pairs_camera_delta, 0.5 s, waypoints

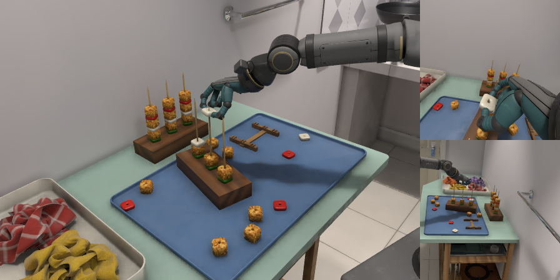R -4 -55 859, -47 87 16, -51 -42 75, 13, tips 14 21 91, 16 56 92, 5 37 53. Base. Camera 578, -5 -86 -51

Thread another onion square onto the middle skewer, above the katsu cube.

position x=+0 y=+9 z=+5 rotation rx=-4.3 ry=-3.6 rz=+6.6 grip=-13 thumb thumb_x=+0 thumb_y=+10 thumb_z=-4 index index_x=+1 index_y=-13 index_z=-6 middle middle_x=+0 middle_y=+0 middle_z=+0 | base forward=+0 left=+0 turn_left=+0.0
